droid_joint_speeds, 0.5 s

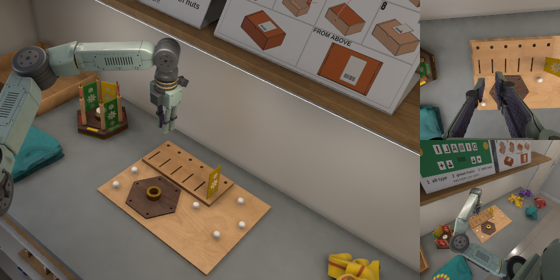R joints -36 110 81 88 70 99 -51, 748 -100 180, 0 1 -100, -7 -100 -1, 20. Torso joints 610. Base. Camera -28 -775 1025, 63 41 -66, 61 -79 9

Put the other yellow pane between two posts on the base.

[0.56, 0.02, 0.14, -0.27, 0.01, -0.04, -0.30, 0.83, -0.001, 0.000, 0.000, 0.000]
